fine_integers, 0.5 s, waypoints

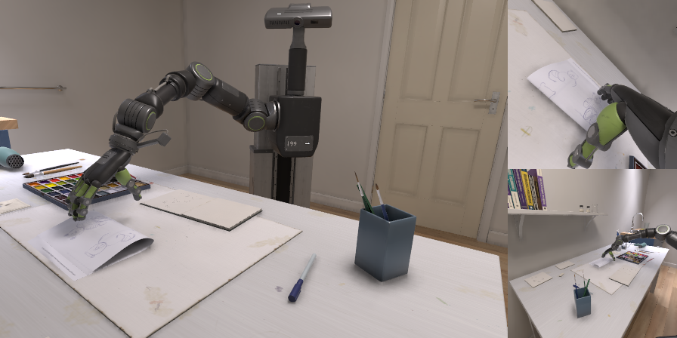R 499 -553 53, -6 6 -100, 67 -74 -9, 83, tips 16 -17 107, 25 115 100, 7 117 105, -11 117 100, -32 110 81. Camera 1197 -370 317, -95 18 -25, 18 98 2
49850,-55314,5300,-28552,-11059,510,8350,1588,-1710,10705,2488,11506,9998,664,11687,10483,-1133,11671,9999,-3247,11028,8063

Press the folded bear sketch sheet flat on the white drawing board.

52301,-53565,1539,-28585,-10940,499,8350,1596,-1665,10764,2483,11510,9992,657,11700,10475,-1125,11675,9993,-3233,11042,8053
